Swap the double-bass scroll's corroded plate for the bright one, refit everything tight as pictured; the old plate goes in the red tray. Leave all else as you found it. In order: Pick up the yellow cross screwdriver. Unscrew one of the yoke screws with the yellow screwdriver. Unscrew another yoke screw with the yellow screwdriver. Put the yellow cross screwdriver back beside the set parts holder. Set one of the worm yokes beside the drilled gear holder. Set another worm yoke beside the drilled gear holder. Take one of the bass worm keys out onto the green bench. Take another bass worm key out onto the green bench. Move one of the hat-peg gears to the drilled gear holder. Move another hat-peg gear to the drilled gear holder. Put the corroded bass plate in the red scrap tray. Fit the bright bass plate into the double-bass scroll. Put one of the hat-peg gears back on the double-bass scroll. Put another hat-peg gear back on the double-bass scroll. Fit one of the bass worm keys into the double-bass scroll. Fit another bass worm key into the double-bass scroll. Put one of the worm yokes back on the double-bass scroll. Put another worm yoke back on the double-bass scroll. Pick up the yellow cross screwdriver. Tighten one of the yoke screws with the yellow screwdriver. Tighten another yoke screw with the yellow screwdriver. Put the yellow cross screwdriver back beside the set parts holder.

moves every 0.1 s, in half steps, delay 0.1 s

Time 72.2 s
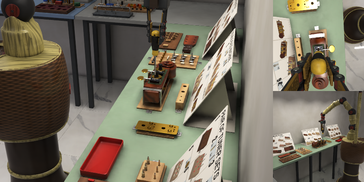C528 R518627591499600499405499533031e430501599

R498504499
R497508501
R497506501500494500500
R497502501500454500500
R497502498500410500500
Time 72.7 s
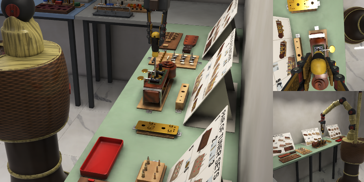C528 R518628591498600499405499531031e430502599

R497502498500386500500
R497502498500382500500
R498502499500382500500
R498502499500382500500
R498502499500382500500
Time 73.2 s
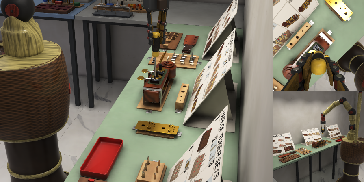C528 R518628591500600499419499441031e430501599

R498502499500382500500
R497502501500380500500
R497502501498380499500
R496502500498382499500
R497502498500382500500
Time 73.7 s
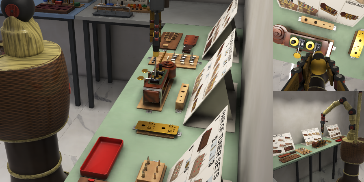C528 R518628591500600500514500401031e430501599

R498502499500382500500
R498502499500382500500
R498502499498382499500
R497502498499382497500
R497500498501382498500
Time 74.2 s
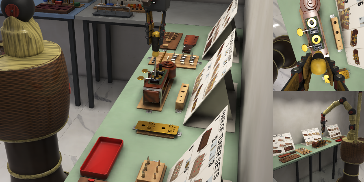C528 R518628591500600501593501464031e430502599

R498500499500382500500
R498500499498382499500
R497500501499380497500
R496500500499380497500
R498500499501390498500
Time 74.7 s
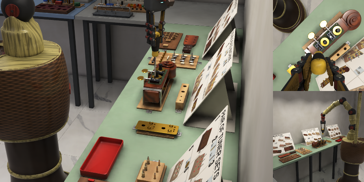C528 R518628591498600501576500565031e430502599

R498500499500430500500
R498500499500472500500
hold
hold
R496492500
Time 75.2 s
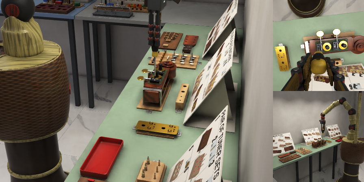C528 R518628591498600501533500594031e431502599

R497486498501508498500
R498484499500548500500
R498490499500592500500
R498496499500612500500
R497496501500616500500
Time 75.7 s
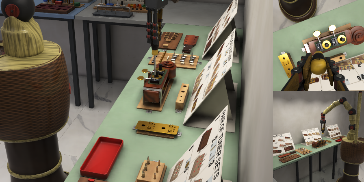C528 R518627591498600501562500578031e429501599

R497496501500616500500
R498496499500616500500
R498496499500618500500
R498496499500618500500
R497496501500616500500
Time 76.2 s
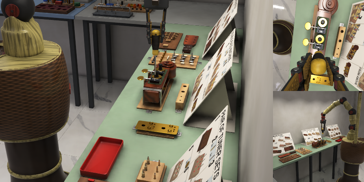C528 R518627591500600502599500483031e429501599

R497496501500616500500
R497496501500618500500
R498498499500618500500
R498498499500616500500
R497496501500616500500
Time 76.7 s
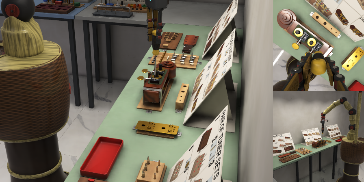C528 R518627591501600500533500405031e428501599

R497496501500618500500
R496496500500618500500
R497496498501616498500
R498496499501616498500
R498496499500618500500
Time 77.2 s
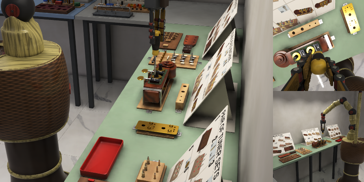C528 R518627591500600499433499426031e428501599

R497498501500618500500
R497496501500618500500
R497496501500608500500
R498496499500570500500
hold
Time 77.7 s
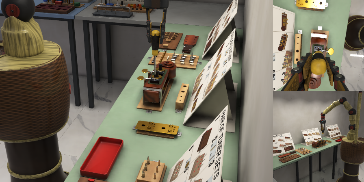C528 R518627591499600499402499521031e429501599

hold
hold
R498500499
R498504499
R498508499500502500500
R498508499500494500500
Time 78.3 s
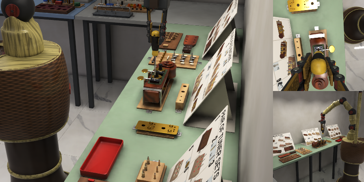C528 R518627591498600499405499533031e430502599

R496504500501452498500
R496500500499408497500
R496500500498388499500
R498500499500382500500
R498500499500382500500
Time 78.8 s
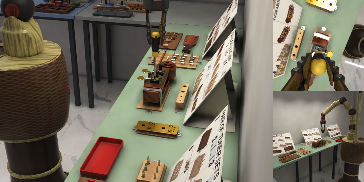C528 R517628591500600499402500480031e429502599

R498500499500382500500
R498500499498382499500
R498500499498382499500
R498500499498382499500
R498500499498380499500
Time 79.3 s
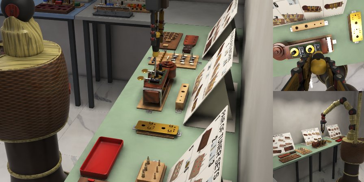C528 R518628591501600500470500404031e429501599

R498500499498380499500
R498500499498382499500
R497500498498382499500
R497500498498382499500
R498500499498382499500
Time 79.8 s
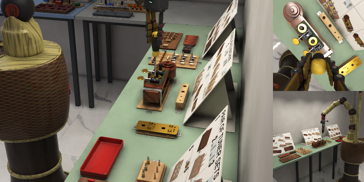C528 R518628591501600501570501428031e429502599

R498500499498382499500
R498500499498382499500
R498500499498382499500
R497500498498382499500
R497500498498380499500
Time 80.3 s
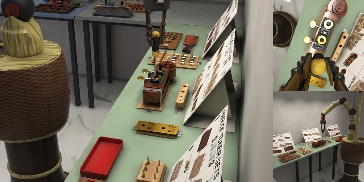C528 R518628591499600502596500527031e430502599

R497500498499380497500
R497500498498390499500
R498500499498430499500
R498500499498472499500
hold
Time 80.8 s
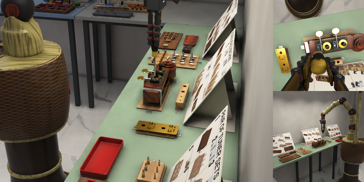C528 R518628591498600501536500593031e430502599

hold
R498492499
R497484501500508500500
R497484501501548498500
R496490500501590498500
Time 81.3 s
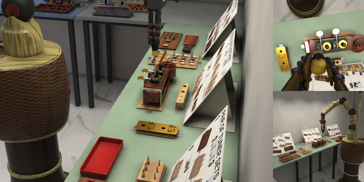C528 R518627591498600501539500592031e430502599

R496496500500612500500
R498496499500616500500
R500496500500616500500
R498496499500618500500
R498496499500618500500
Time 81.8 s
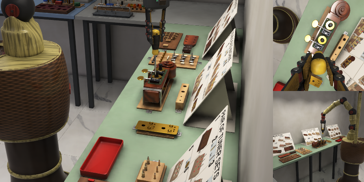C528 R518626591500600501599500515031e428501599

R497496501500616500500
R497496501502616501500
R498498499502618501500
R498498499500618500500
R498496499500616500500
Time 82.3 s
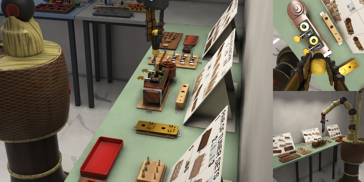C528 R518626591500600501561500420031e428501599

R497496501500616500500
R497496501501618498500
R497496501501618498500
R498496499500618500500
R498496499500616500500
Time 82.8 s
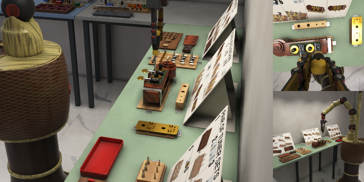C528 R518626591501600499459500409031e428501599

R498496499500616500500
R496496500500618500500
R496496500501618498500
R497498501501616498500
R498496499500608500500
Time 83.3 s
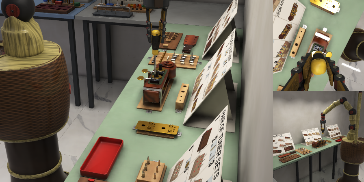C528 R518626591500600499400500492031e428501600

R498496499500570500500
hold
R497496501501504498500
Re514496499
R496496500500500500500
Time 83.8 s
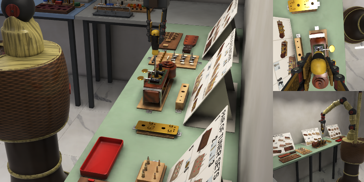C528 R518626591499600499406500533031e429501599

R498498499
R498498499
R496502500
R496506500500502500500
R496506500
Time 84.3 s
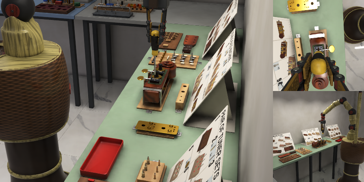C528 R517627591499600499406499533031e429501599

R498506499500492500500
R498504499500452500500
R500502500499408502500
R500502500500386500500
R498502499500382500500
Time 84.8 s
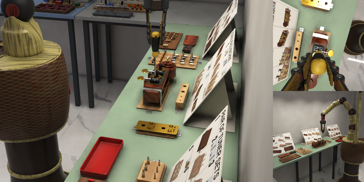C528 R518628591499600499400499490031e430501599

R497500501500382500500
R497500501500382500500
R497500501500382500500
R498500499500382500500
R498500499500382500500
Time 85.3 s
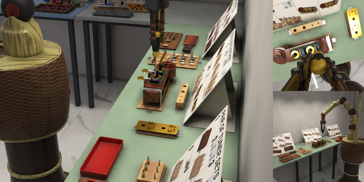C528 R518628591501600499461500408031e429501599

R498500499500382500500
R497500501500382500500
R496500500498382499500
R496500500498382499500
R498500499500382500500
